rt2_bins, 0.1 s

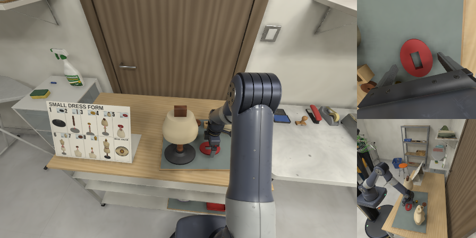R 524 29 836, 0 0 -100, -100 -9 0, 108. Base. Head 5 46. Camera 22 161 1555, 69 6 -72, 9 -100 0

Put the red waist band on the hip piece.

0 128 128 125 128 128 128 4 128 128 128 128 128
